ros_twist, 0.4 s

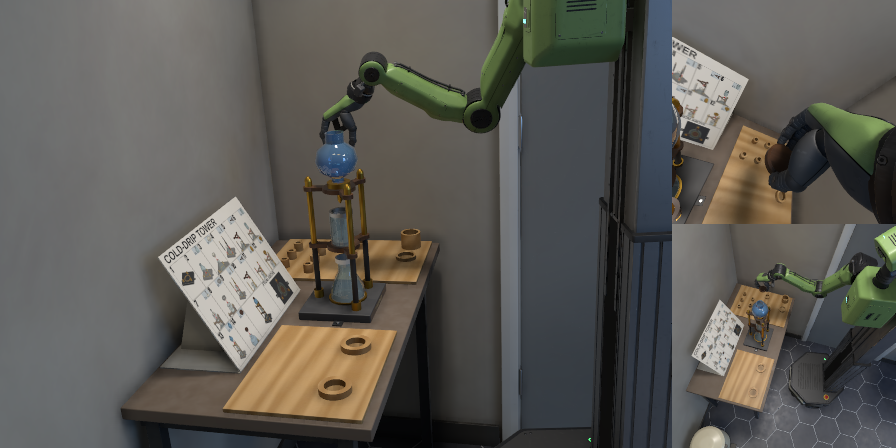R 553 -284 357, -2 -2 -100, 91 -41 -1, 41, tips 15 18 124, 24 73 125, 6 74 125, -10 42 56. Base. Camera 390 1552 780, 10 -94 -32, -99 -8 -8

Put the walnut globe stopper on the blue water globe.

twist: {linear: {x: -0.006, y: 0.153, z: 0.170}, angular: {x: 0.00, y: 0.00, z: 0.53}}
gripper: {position: 0.026}
thumb: {thumb_x: 0.000, thumb_y: 0.000, thumb_z: 0.000}
index: {index_x: 0.000, index_y: 0.000, index_z: 0.000}
middle: {middle_x: 0.000, middle_y: 0.000, middle_z: 0.000}
ring: {ring_x: 0.000, ring_y: 0.000, ring_z: 0.000}
cmd_vel: {linear: {x: 0.000, y: 0.000}, angular: {z: 0.000}}
